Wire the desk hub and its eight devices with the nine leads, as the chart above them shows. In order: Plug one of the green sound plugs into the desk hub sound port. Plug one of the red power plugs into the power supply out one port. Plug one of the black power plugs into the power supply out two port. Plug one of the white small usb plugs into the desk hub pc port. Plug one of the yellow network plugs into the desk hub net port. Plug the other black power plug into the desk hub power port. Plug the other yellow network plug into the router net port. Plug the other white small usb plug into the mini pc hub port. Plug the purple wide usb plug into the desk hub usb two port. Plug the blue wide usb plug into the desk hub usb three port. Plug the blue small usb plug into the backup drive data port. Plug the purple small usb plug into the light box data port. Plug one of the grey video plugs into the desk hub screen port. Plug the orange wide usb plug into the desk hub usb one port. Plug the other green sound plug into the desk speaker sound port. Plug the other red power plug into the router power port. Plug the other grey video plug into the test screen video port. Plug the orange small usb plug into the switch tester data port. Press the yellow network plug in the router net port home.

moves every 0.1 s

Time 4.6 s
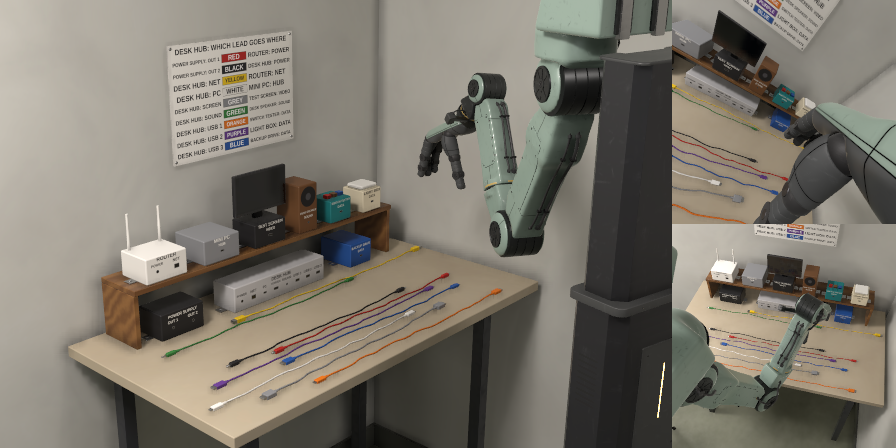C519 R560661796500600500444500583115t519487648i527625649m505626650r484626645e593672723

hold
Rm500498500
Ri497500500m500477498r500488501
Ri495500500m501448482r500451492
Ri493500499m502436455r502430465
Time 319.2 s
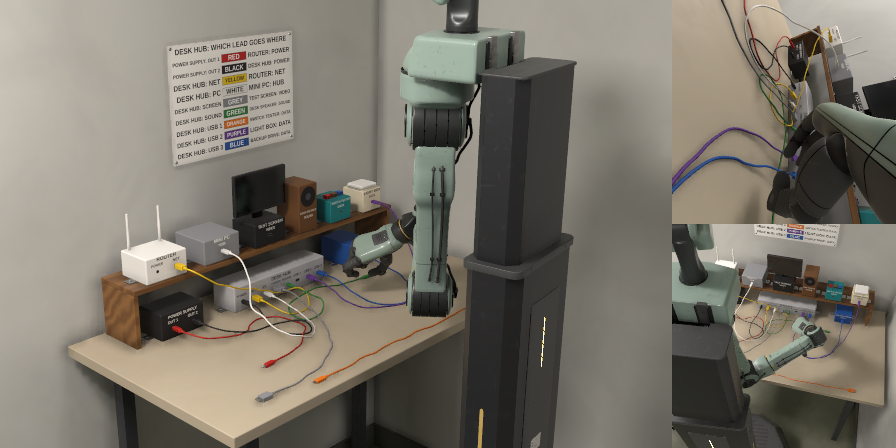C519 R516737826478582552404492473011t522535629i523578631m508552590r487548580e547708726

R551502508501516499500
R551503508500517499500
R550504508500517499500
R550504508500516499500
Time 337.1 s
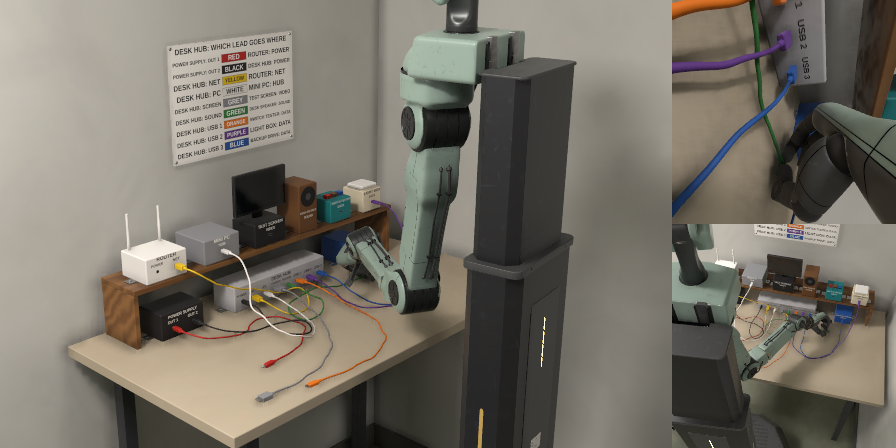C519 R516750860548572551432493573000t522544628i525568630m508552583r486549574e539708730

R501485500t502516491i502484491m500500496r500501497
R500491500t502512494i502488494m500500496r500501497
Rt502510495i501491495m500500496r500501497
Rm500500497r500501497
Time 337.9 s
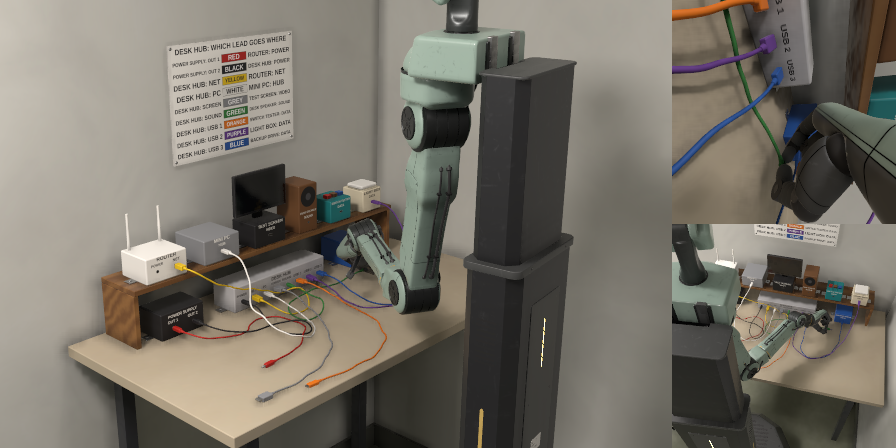C519 R516745860547572552431493572000t522544628i524568630m508554575r486551568e540708729

R504489489500487500500i502490495
R505486487500485500500t502513493i502488493
R504485486499484500500t503515491i503486491
R504485486499483500500t503518490i503483490
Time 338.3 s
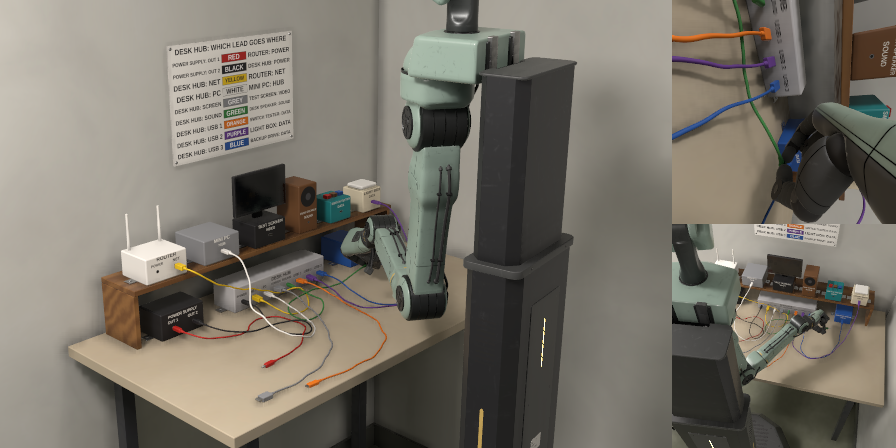C519 R518740855536572560418493557000t522544628i524568631m508554575r486551568e543709723

R503484487500482501500t503520488i504481488
R501484488500483501500t504522487i504480486
R500485488499483500500
R499485489499483500500
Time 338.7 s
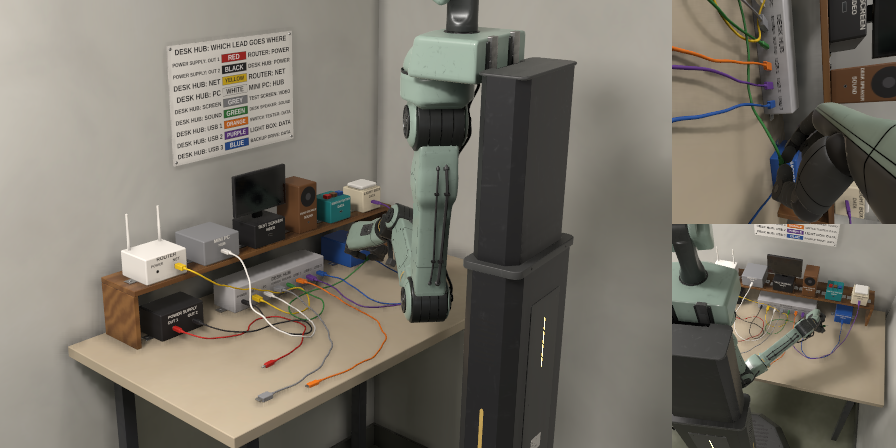C519 R517733849517572567405493531000t521545628i524568631m508554575r486551568e545709721

R497485490499483500500
R496485491499483500500
R495485492498482500500
R493485493499482500500
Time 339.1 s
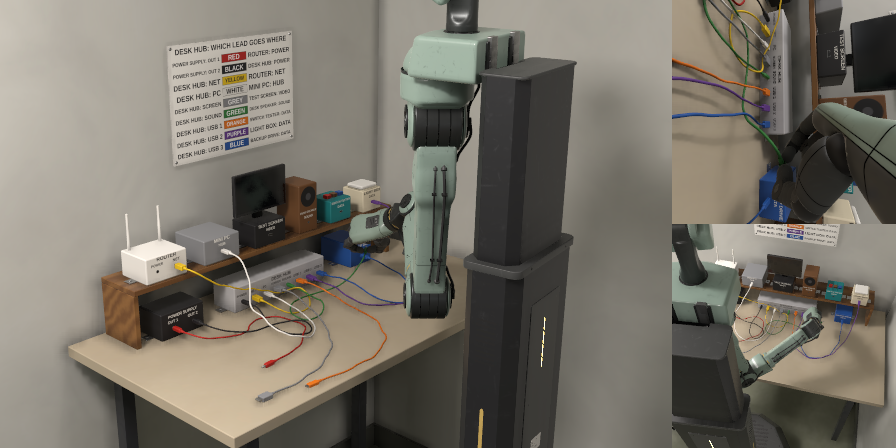C519 R515726845498572569400493504000t521545628i524568631m508554575r486551568e546709725

R491485493499483500500
R490485494498483500500
R488486495498482500500
R487486496499482500500
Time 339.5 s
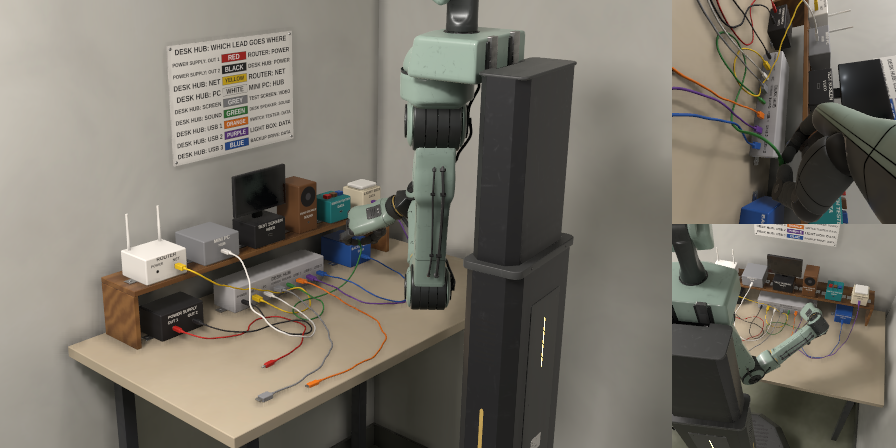C519 R510720842483572567402494481000t521545628i524568631m508554575r486551568e547707734

R485486497499483500500
R484485498498483500500
R484486498498483500500
R483486498499483500500
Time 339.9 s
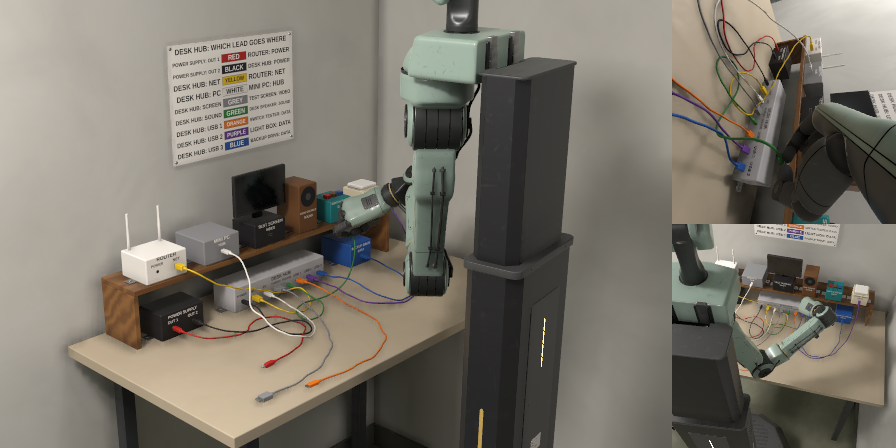C519 R502713840464573558412493454000t521545628i524568631m508554575r486551568e547703745

R481486499499482500500
R478487502499483500500
R475491507499486499500
R474496511499489499500
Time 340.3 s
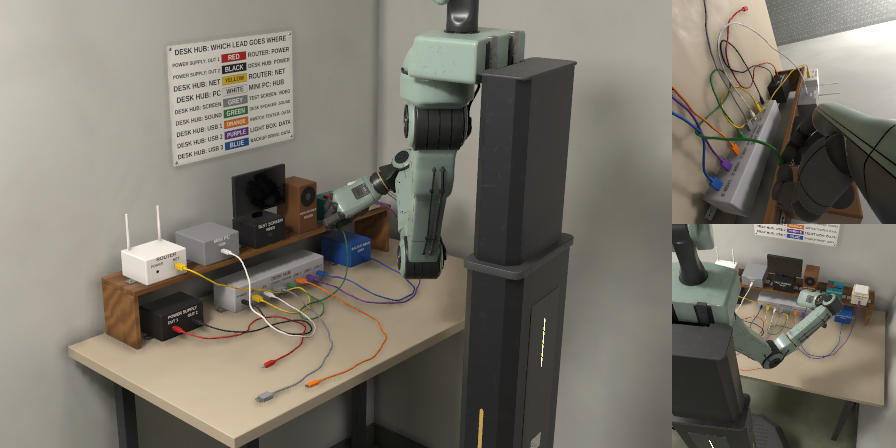C519 R493708840452573548424493435000t521545628i524568631m508554575r486551568e544697758

R477500513500494500500
R481503512500498500500
R489502508
hold
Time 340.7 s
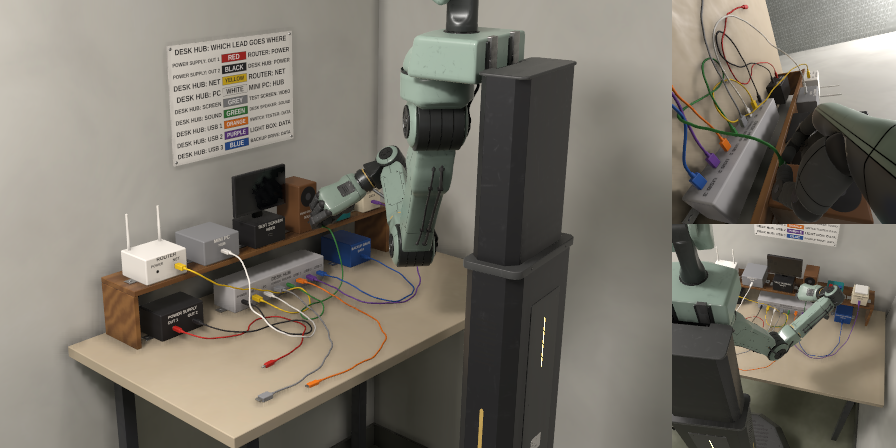C519 R483708845449574543430493429000t521545628i524568631m508554575r486551568e540693764

R500500500t505521487i505480487
Rt504517490i503484490m500501499r500501499
Rt504513493i503487493m500501498r500501498
R498500501t503509495i501491495m500501499
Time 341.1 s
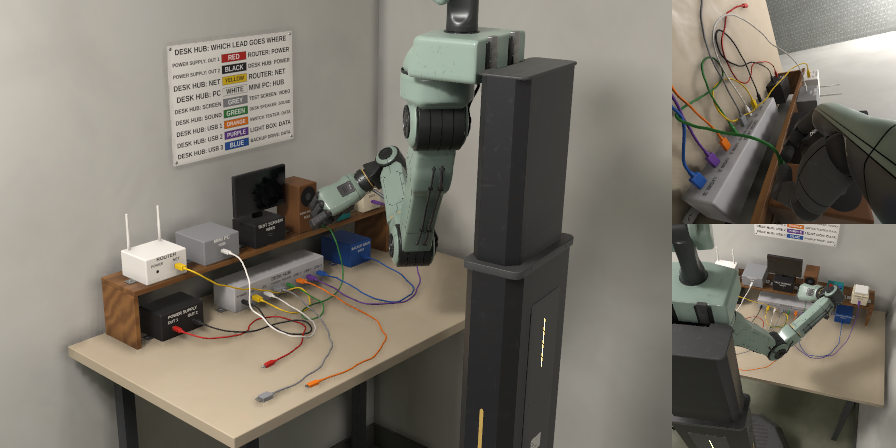C519 R483709845449574544430493429000t523545628i527568631m508555574r486552567e540693764

R496500503i499491494
R496500504m500500501r500500501
R497500503499500499500
R497500502
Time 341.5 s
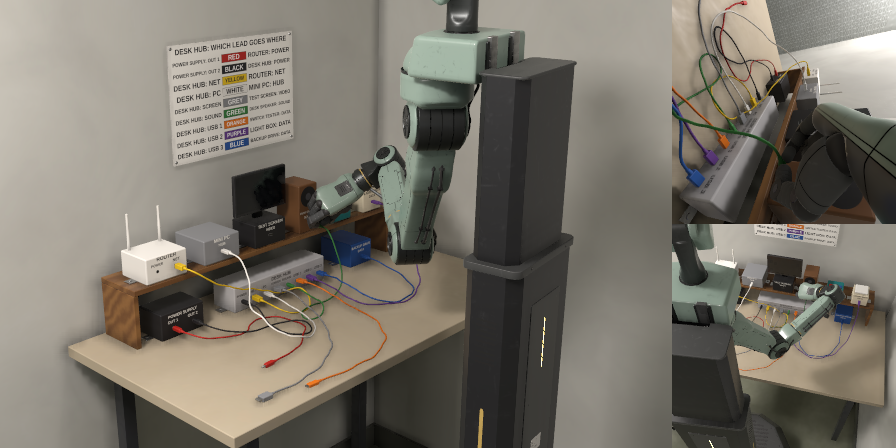C519 R482709846449575543430493429000t523544628i524568630m508555575r486552566e539692766

R498500502500500500500
R498500502
R498499502
R497499503500499500500t502511494i502490495m500499501
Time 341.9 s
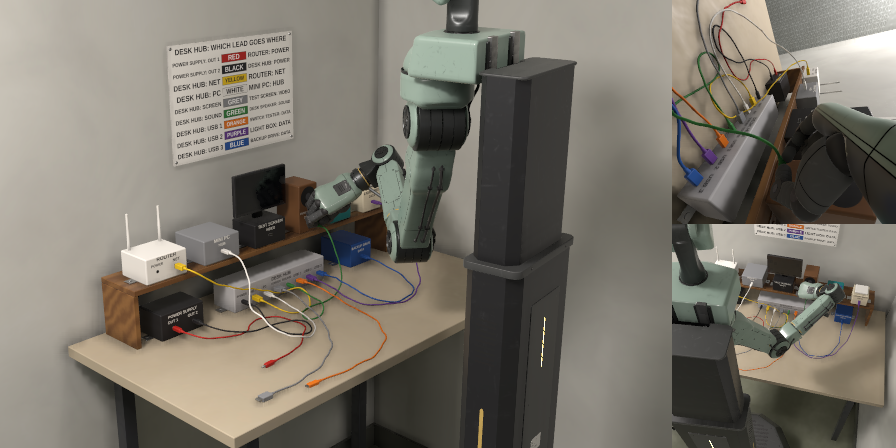C519 R481708847449575543430493429000t523544628i524568630m508555575r486552567e539692766

R497500504t502513493i503488494
R498500504t502516491i503486492
R497500503t502518490i503483490
R497500502t502520489i501482489
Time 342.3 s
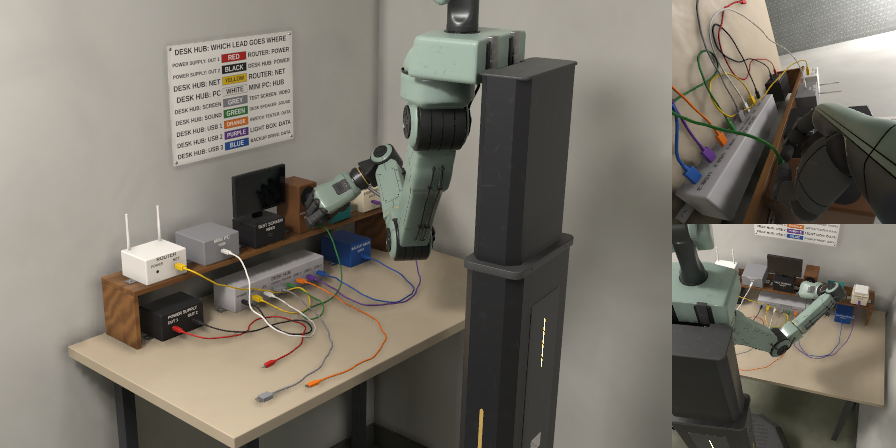C519 R480708848449575543430493428000t523545628i526568630m508554576r486552567e538691768

Rt503522487i503479487
R499500502
hold
hold
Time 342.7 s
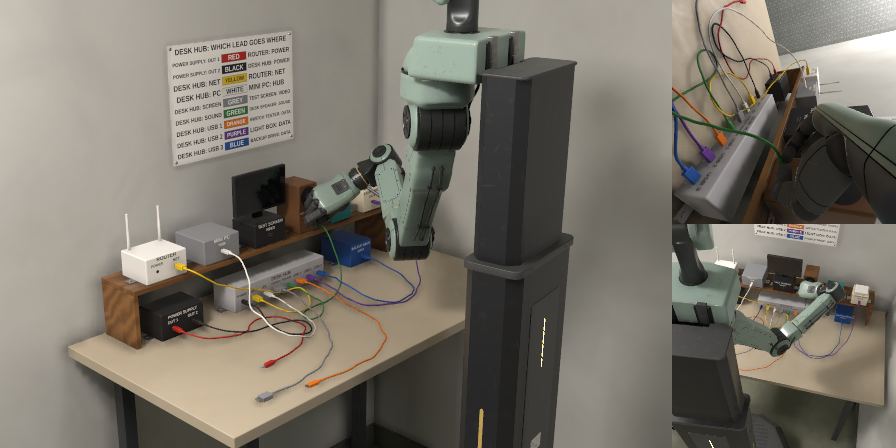C519 R480708848449575543430493428000t523545628i524568631m508554576r486552567e538691768

R498500503
hold
R497500504500499500500
R496501505
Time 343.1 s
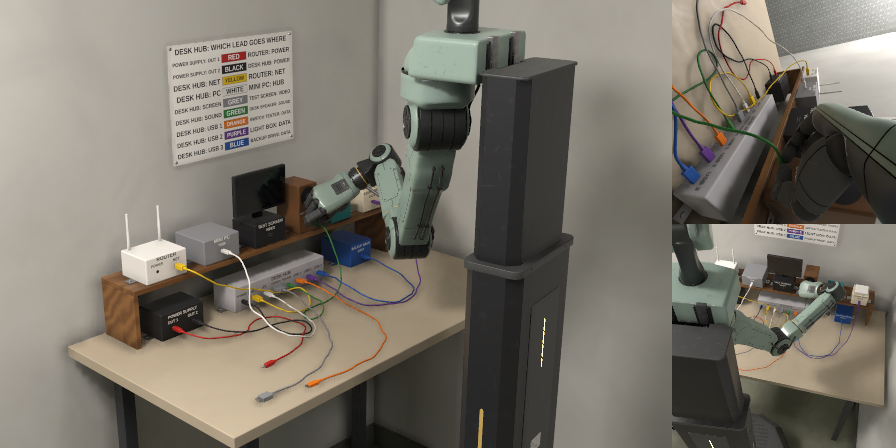C519 R480708848448575542431493428000t523545628i524569631m508554576r486552567e538690768

R496501505
R495500505
R495500506
R495501506
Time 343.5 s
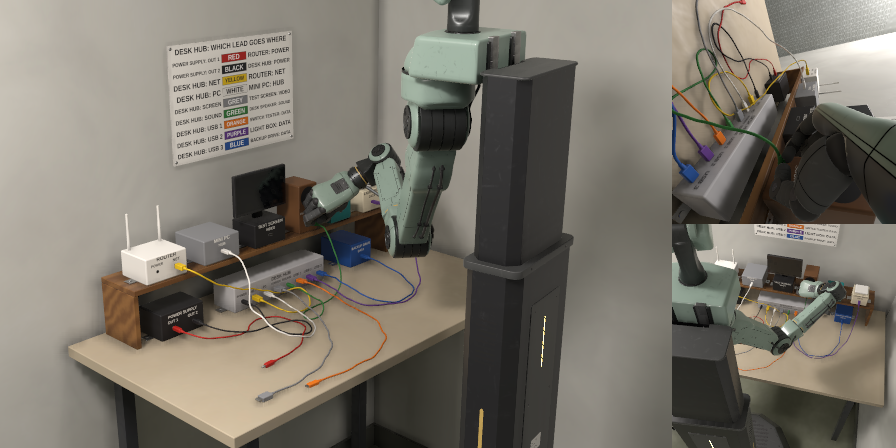C519 R479708849448575542431493428000t524545628i524569631m508554576r486552567e538690769

R494501507
R494501507
R495501506
hold
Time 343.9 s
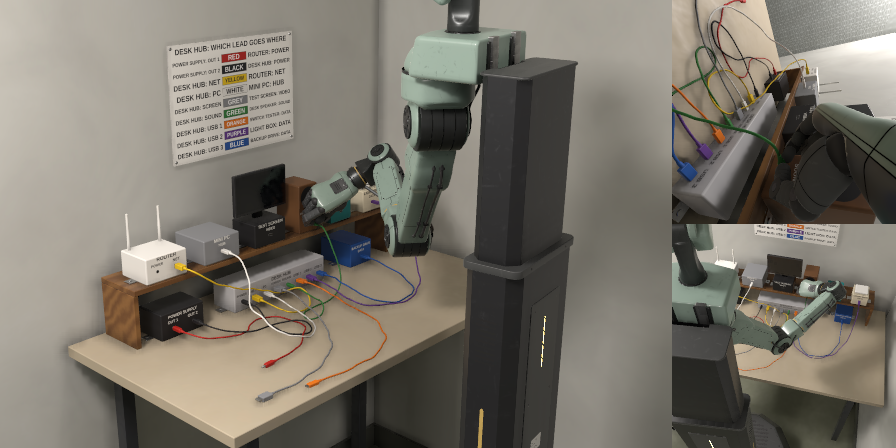C519 R478708849448574542432493427000t525544628i524568631m508554576r486552567e538689770

hold
R498501503t501514493i503487492
R500501501t500502499i500497499
R500501500t500499500i499500500
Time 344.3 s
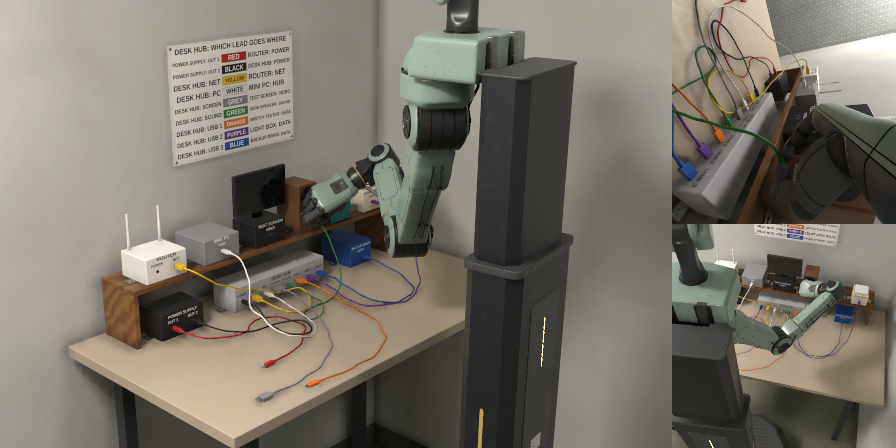C519 R479708849448574542431493428000t524544628i525568631m508554576r486552567e538690769

R500500500i499501500
R501493500t500499500
R501485499t500499500i500501500
R501482498t500497500i500503500
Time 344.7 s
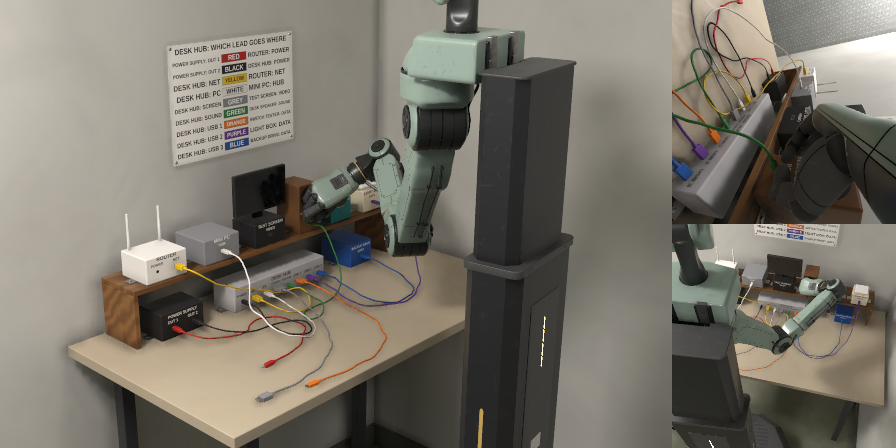C519 R479704849448575542431493428000t524543628i524570631m508554576r486552567e538689770

R501484498i500504500m500499503r500499502
R501491499t499498500m500499507r500498506
Rm500500507
R500500500t498499501m500500507r500499506
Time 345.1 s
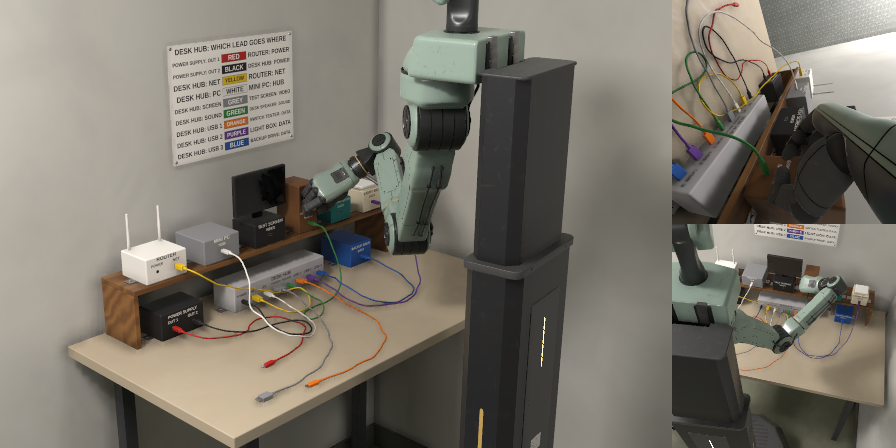C519 R479701849449575542431493428004t524540628i524573631m508553583r486550572e538689771

Rm500500507r500499506
R501499499t499498500i499501500r500499506
R506496494m500500503r500499504
R511493489r500499502
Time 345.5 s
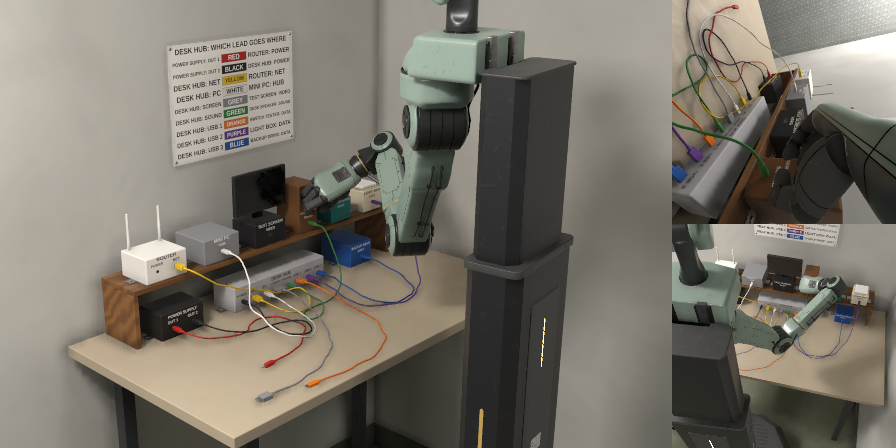C519 R481700847449575542431493428006t522538629i524574631m508553589r486549579e538689770

R512492488m500500501
R510492490
R506496494
hold
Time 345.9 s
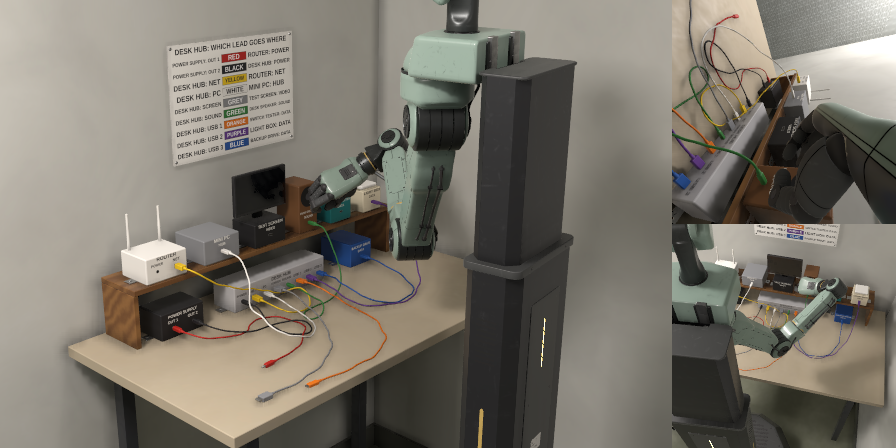C519 R485697844449575542431493428006t522538628i524575631m508552589r486548579e540691768

hold
hold
B499500500
B492500500
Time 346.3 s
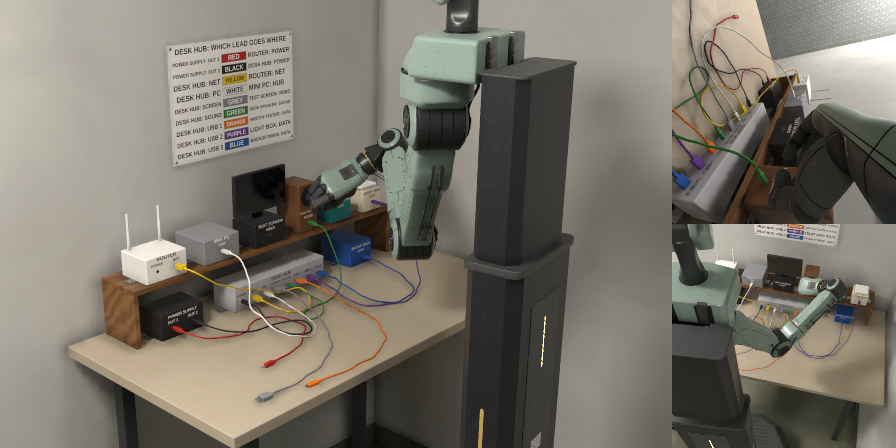C519 R485697843449575542431493428006t522538628i524575631m508552589r486548579e540691768

B480500500
B467500501
B457500501
B451500501
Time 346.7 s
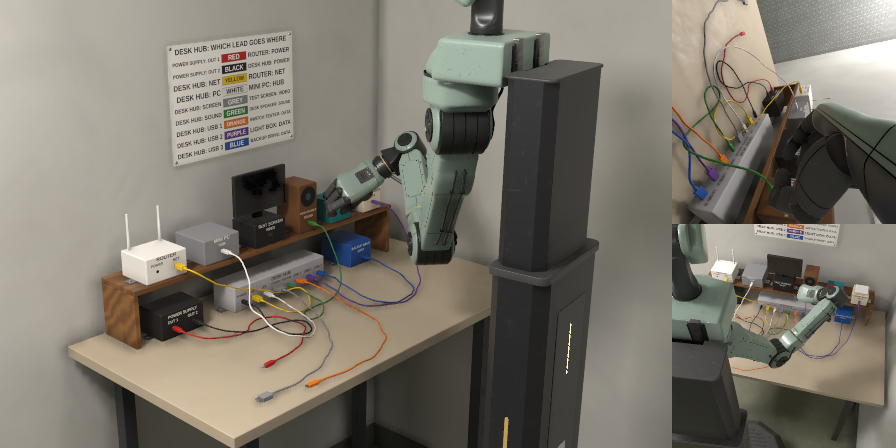C519 R498697834449575542431493428006t522538628i524575631m508552589r486548579e551691760

B451500501
B456500501
B465500500
B476500500
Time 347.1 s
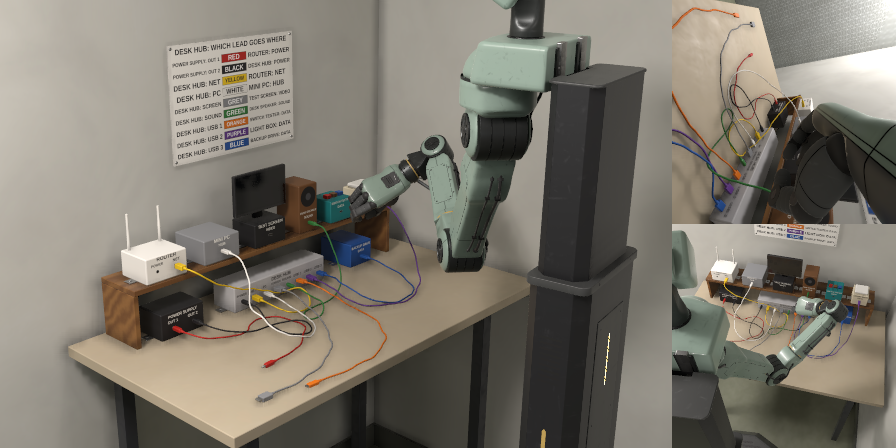C519 R512697823448575542431493428006t522538628i524575631m508552589r486548579e566691749

hold
hold
hold
hold
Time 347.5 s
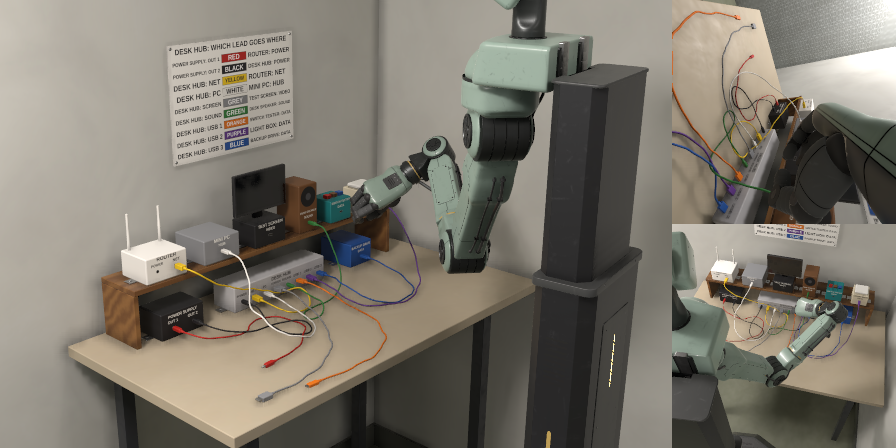C519 R512698823449575542431493428006t522538628i524575631m508552589r486548579e568691747

hold
hold
hold
hold
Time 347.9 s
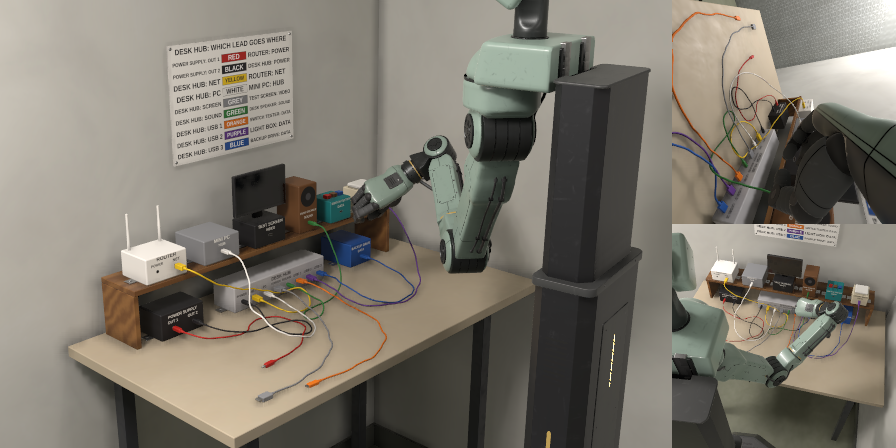C519 R513697823448575542431493428006t522538628i524575631m508552589r486548579e568691747

hold
hold
R496503492498504498500
R490508484495508495500
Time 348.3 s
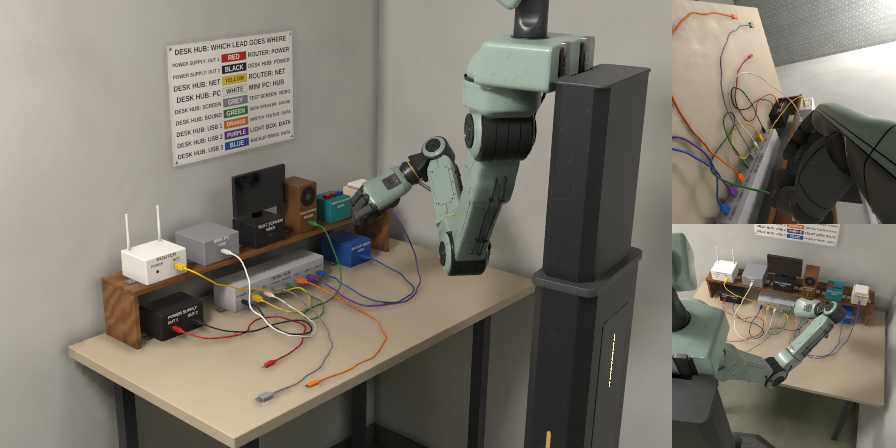C519 R512698820452577542428493431006t522538628i524575631m508552589r486548579e568692746

R486512478493511493500
R484514474491513493500
R484514473490514493500
R484514474490514494500
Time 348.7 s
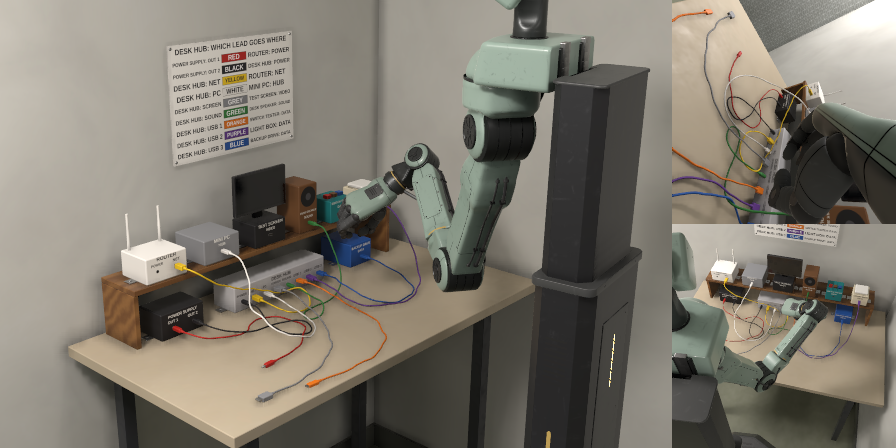C519 R506704811467586539417493445006t522538628i524575631m508552589r486548579e564697736

R484514474490514495500
R484514474489513495500
R485514474489513496500
R485515474489514496500
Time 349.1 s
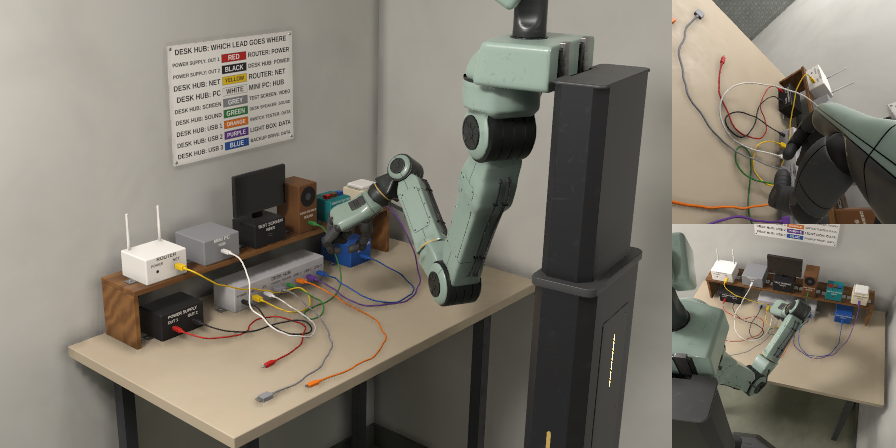C519 R499712797484594529405493468006t522538628i524575631m508552589r486548579e561701727

R484515474489514497500
R484514474489513498500
R485514474488513498500
R485514474488513499500
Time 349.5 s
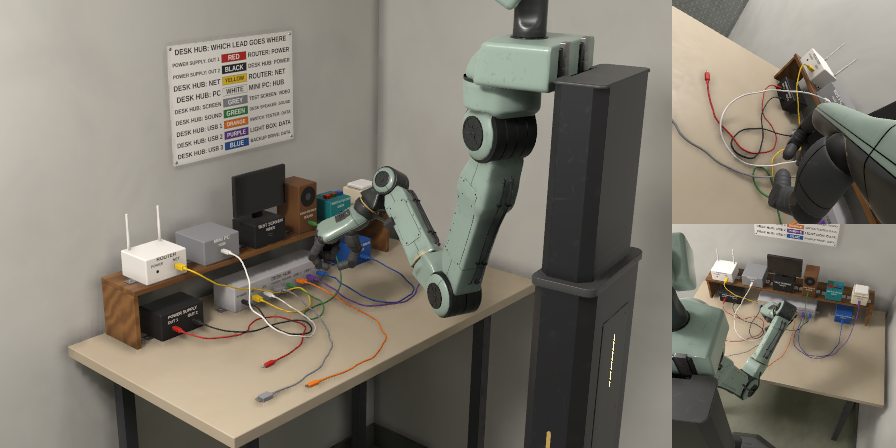C519 R493718785492599514401494490006t522538628i524575631m508552589r486548579e560704719

R485515474488513500500
R485515474488514501500
R485515474488514501500
R485515474489513501500
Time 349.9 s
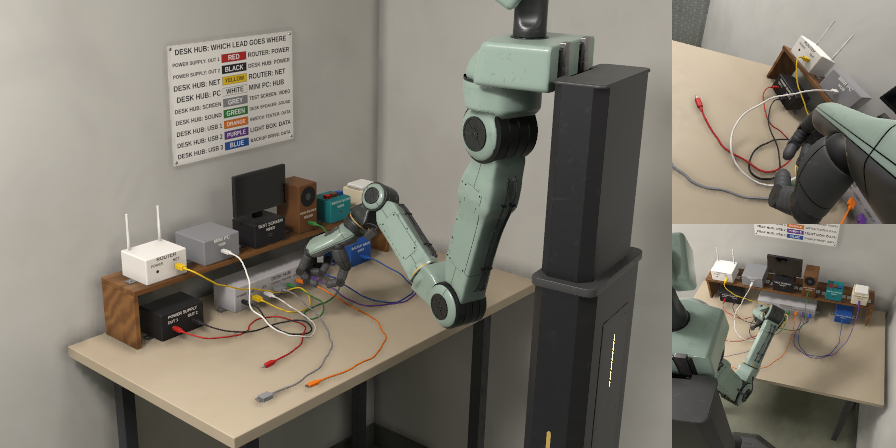C519 R486725773493600497401494513006t522538628i524575631m508552589r486548579e561707710

R485514474489513503500
R485514474489514504500
R486515474489514504500
R486515474489513504500
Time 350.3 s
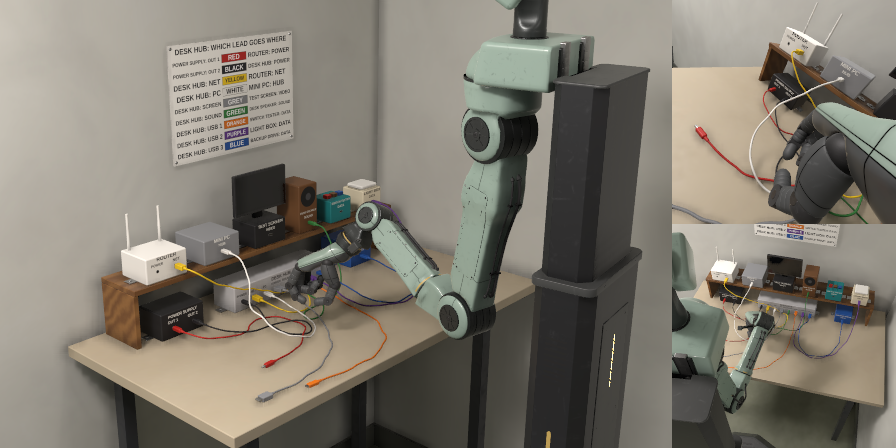C519 R479732760486597482406493534006t522538628i524575631m508552589r486548579e564709701

R485515473489514505500
R485515473489514506500
R486515473490514506500
R486515473490514507500
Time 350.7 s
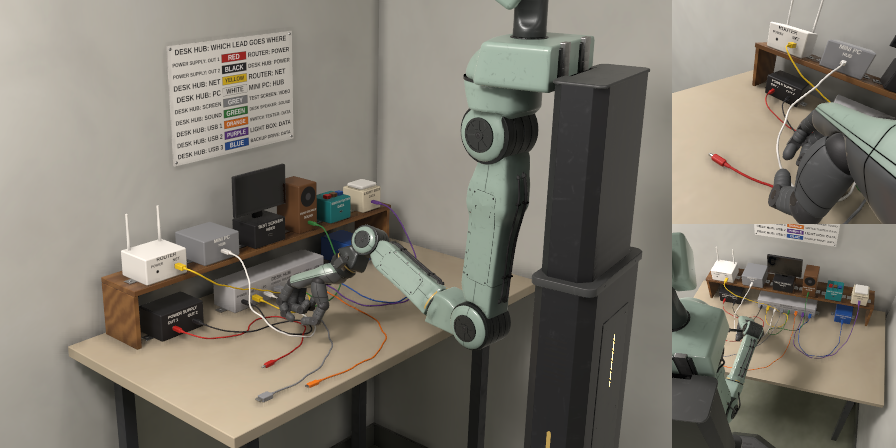C519 R472738748474592470417494555006t522538628i524575631m508552589r486548579e570710692

R485514473491513508500
R486514474491513508500
R489513478493512507500
R491510483495509506500
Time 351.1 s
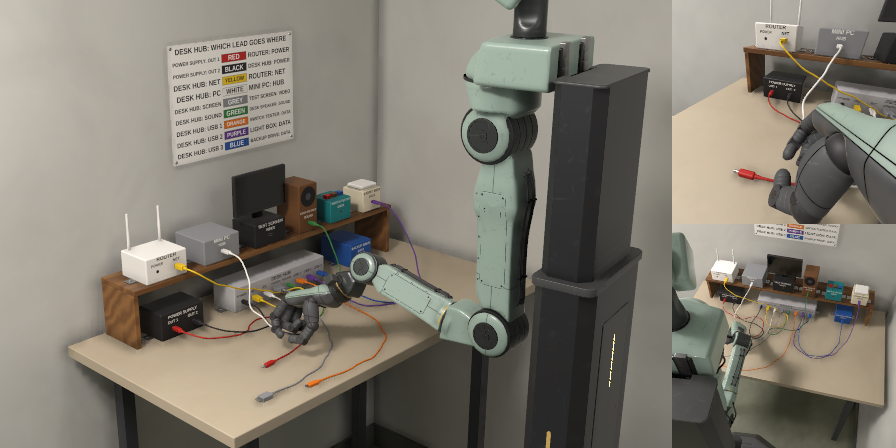C519 R466744737459584466429493570006t522538628i524575631m508552589r486548579e578710684

R495505491497505504500
hold
hold
hold
R500500500
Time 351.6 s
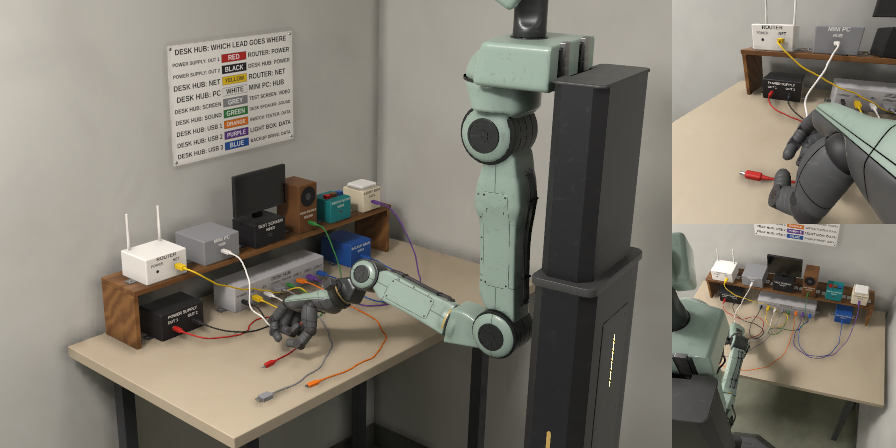C519 R465744736456583465431493572006t522538628i524575631m508552589r486548579e581710683

R497502496
R491506490500501500500
R488510485
R487511484500501500500
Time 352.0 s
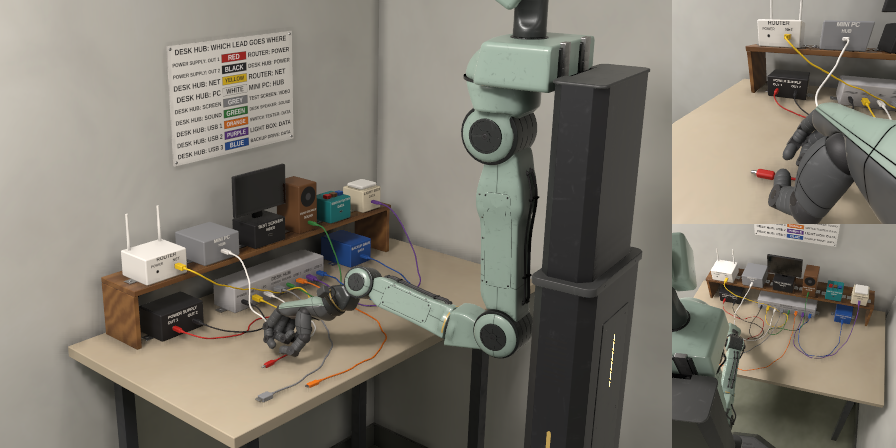C519 R461748731455583466432493573006t522538628i524575631m508552589r486548579e581710683

R488512486500501500500
R492513491500501500500
R496513495
R499511498
